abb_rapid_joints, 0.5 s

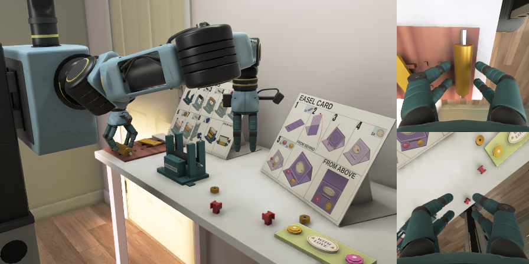R joints -46 109 49 117 -78 86 -6, 412 -310 184, 0 0 -100, -69 -73 0, 33, tips 19 -25 131, 19 25 131, -19 25 131, -19 -25 131. L joints 106 80 -126 125 -100 72 -133, 365 312 42, 0 0 -100, -100 -1 0, 42, tips 19 29 131, 19 -29 131, -19 -29 131, -19 29 131. Torso joints 721. Base. Camera -228 -994 479, 57 78 -27, 80 -60 -3
T_ROB_R: MoveAbsJ [-46.0,109.2,49.5,117.3,-77.6,85.7,-5.6], vmax, fine, tool0;
T_ROB_R: g_MoveTo 33.3;
T_ROB_R: Set_thumb [18.6,-24.7,130.9];
T_ROB_R: Set_index [18.6,24.8,131.1];
T_ROB_R: Set_middle [-18.6,24.8,131.1];
T_ROB_R: Set_ring [-18.6,-24.8,131.1];
T_ROB_L: MoveAbsJ [105.9,79.5,-126.1,125.4,-99.8,71.6,-133.0], vmax, fine, tool0;
T_ROB_L: g_MoveTo 41.6;
T_ROB_L: Set_thumb [18.6,29.0,130.6];
T_ROB_L: Set_index [18.6,-28.8,130.7];
T_ROB_L: Set_middle [-18.6,-28.8,130.8];
T_ROB_L: Set_ring [-18.6,29.2,130.9];
Set_torso [720.8];
Set_base [0.0,0.0,0.0];

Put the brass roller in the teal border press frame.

T_ROB_R: g_MoveTo 33.7;
T_ROB_R: Set_thumb [18.6,-24.9,131.0];
T_ROB_R: Set_index [18.6,25.2,131.1];
T_ROB_R: Set_middle [-18.6,25.2,131.1];
T_ROB_R: Set_ring [-18.6,-25.2,131.1];
T_ROB_L: MoveAbsJ [104.0,78.6,-126.9,124.5,-101.4,69.3,-132.5], vmax, fine, tool0;
T_ROB_L: g_MoveTo 42.0;
T_ROB_L: Set_thumb [18.6,29.2,130.6];
T_ROB_L: Set_index [18.6,-29.1,130.7];
T_ROB_L: Set_middle [-18.6,-29.0,130.8];
T_ROB_L: Set_ring [-18.6,29.9,131.1];
